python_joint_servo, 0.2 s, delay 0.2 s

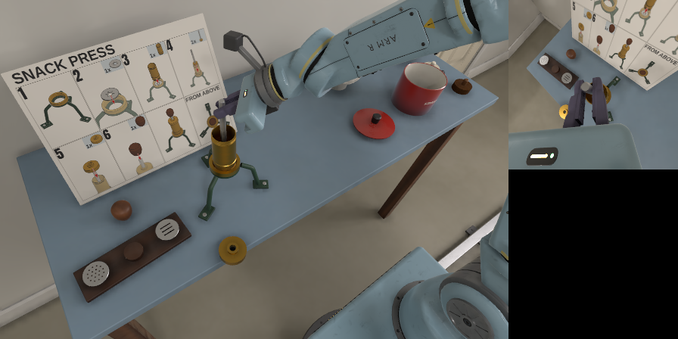R joints 7 16 15 121 83 34 49, 557 152 253, 54 60 -59, 74 -67 0, 11. Torso joints 482. Camera 171 380 678, 46 -37 -81, -58 -82 5
arm.servo_j([0.121, 0.273, 0.254, 2.119, 1.455, 0.587, 0.856])
arm.gripper.move(0.011)
torso.move(0.482)

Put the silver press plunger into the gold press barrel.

arm.servo_j([0.114, 0.328, 0.251, 2.152, 1.600, 0.581, 0.681])
arm.gripper.move(0.000)
